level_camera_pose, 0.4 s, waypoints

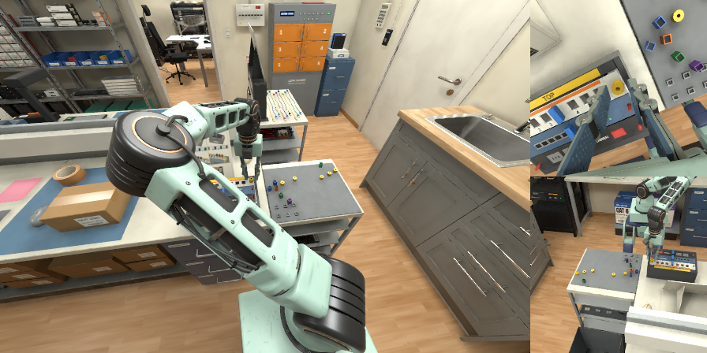R -58 529 513, 0 100 -1, 100 0 -6, 30. Base. Camera 676, 0 72 69, 100 0 0
R486632378500600499600500494030 B500500500

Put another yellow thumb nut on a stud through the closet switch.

R496632383501600499594500535036
